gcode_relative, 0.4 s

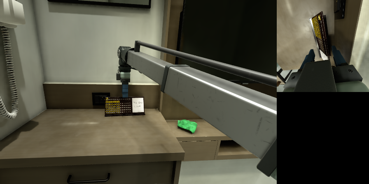R 952 -372 964, 0 0 -100, 75 -66 0, 60. Camera 435 139 1172, 61 -75 -26, -77 -64 3

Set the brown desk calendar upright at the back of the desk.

G91 G1 X-0.4 Y-1.2 Z-42.8
